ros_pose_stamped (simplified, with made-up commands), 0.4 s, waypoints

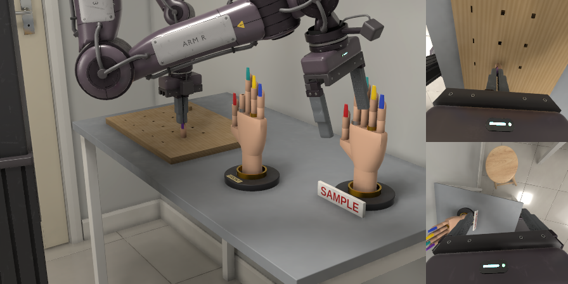R 449 -366 1025, 23 -8 -97, -85 -51 -16, 110. L 351 342 823, -1 0 -100, 97 24 -1, 3. Base. Camera -64 -1261 1346, 28 90 -34, 95 -31 -2
right_pose: {position: {x: 0.4490, y: -0.3660, z: 1.0247}, orientation: {x: -0.860, y: 0.495, z: -0.121, w: 0.023}}
right_gripper: {position: 0.1100}
left_pose: {position: {x: 0.3507, y: 0.3415, z: 0.8230}, orientation: {x: -0.615, y: -0.788, z: 0.002, w: 0.002}}
left_gripper: {position: 0.0029}
base: {forward: 0.0000, left: 0.0000, turn_left: 0.000}

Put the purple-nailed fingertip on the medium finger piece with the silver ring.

right_pose: {position: {x: 0.4487, y: -0.3658, z: 1.0247}, orientation: {x: -0.860, y: 0.495, z: -0.121, w: 0.025}}
left_pose: {position: {x: 0.3509, y: 0.3421, z: 0.8233}, orientation: {x: -0.615, y: -0.788, z: 0.002, w: 0.000}}
left_gripper: {position: 0.0309}
base: {forward: -0.0008, left: -0.0002, turn_left: 0.000}
